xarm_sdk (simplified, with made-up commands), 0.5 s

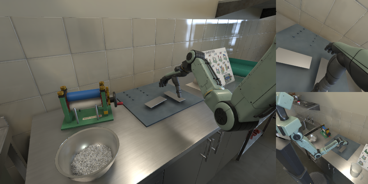R 521 -348 66, 3 13 -99, 90 -44 -3, 115, tips 20 -35 135, 27 146 135, 5 147 136, -16 148 131. Base. Camera 209 378 448, 55 -71 -45, -79 -61 -2
arm.set_servo_cartesian([521.3, -348.1, 66.0, -178.2, -7.2, 63.5])
arm.set_gripper_position(850)
arm.move_thumb(19.5, -34.6, 135.1)
arm.move_index(27.5, 145.8, 134.8)
arm.move_middle(5.2, 146.5, 135.5)
arm.move_ring(-16.1, 147.5, 131.0)
base.move(0.0, 0.0, 0.0)

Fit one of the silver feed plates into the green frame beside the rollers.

arm.set_servo_cartesian([495.5, -378.3, 61.9, -180.0, 4.7, 70.0])
arm.move_thumb(19.5, -35.0, 134.4)
arm.move_index(27.4, 146.0, 134.7)
arm.move_middle(5.2, 146.3, 135.8)
arm.move_ring(-16.1, 147.8, 130.9)
